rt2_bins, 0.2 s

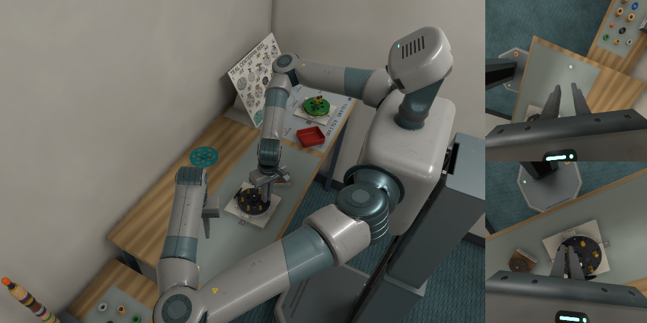R 410 0 53, 0 -1 -100, 50 87 0, 7. L 485 310 181, 0 0 -100, 87 50 0, 27. Base. Camera 85 754 1139, 33 -59 -73, -87 -49 -1

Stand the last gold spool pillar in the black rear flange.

0 128 128 128 128 128 128 254 128 128 128 128 128 128 201 128 128 128
